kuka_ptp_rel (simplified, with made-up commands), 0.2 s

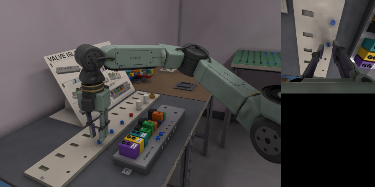R joints 40 108 -81 96 -71 96 138, 723 92 56, 0 0 -100, -98 -18 0, 26. Torso joints 576. Base. Camera 333 535 425, 43 -82 -38, -89 -46 -2

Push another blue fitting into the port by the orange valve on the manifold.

PTP_REL {A1 0.03, A2 -0.20, A3 -0.22, A4 0.21, A5 -0.21, A6 -0.25, A7 0.08}
